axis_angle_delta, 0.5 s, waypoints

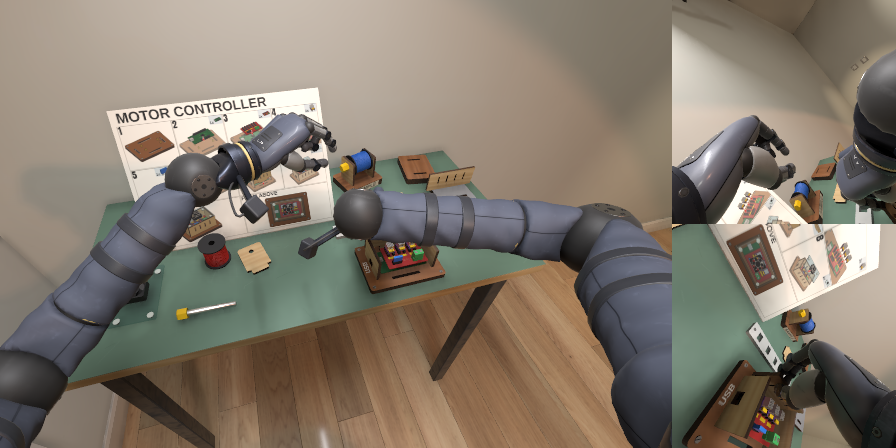R 551 -207 74, 5 -51 -86, 100 5 3, 1, tips 15 39 124, 23 55 125, 6 55 125, -10 42 56, -22 42 51. L 597 -114 242, 35 -68 -64, -29 57 -77, 5, tips 15 -32 124, 15 -62 126, 6 -44 74, -10 -40 66, -21 -39 60. Base. Head -14 46. Camera 129 -19 559, 68 -16 -71, -23 -97 0

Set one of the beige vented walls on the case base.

right position: -0.2 -0.1 -0.7; rotation: 0.15 -0.93 0.32 1.0; gripper: 0.0; thumb: 0.1 1.5 -0.6; index: -0.1 -0.7 -0.3; middle: -0.1 -0.9 -0.4; ring: 0.0 0.0 0.0; little: 0.1 0.0 0.0
left position: 0.0 0.0 0.0; gripper: 0.5; thumb: 0.0 0.0 0.0; index: 0.0 0.0 0.0; middle: 0.0 0.1 0.0; ring: 0.0 0.0 0.0; little: 0.0 0.0 0.0
